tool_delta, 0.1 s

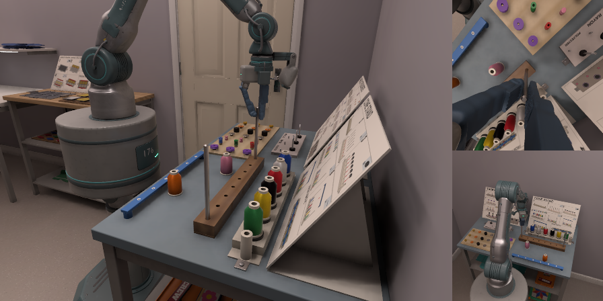R 103 216 847, 0 100 -1, 99 0 13, 9. Base. Camera 395, 0 37 93, 100 -1 0

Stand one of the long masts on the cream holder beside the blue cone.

R501500483500500500491 B500500500
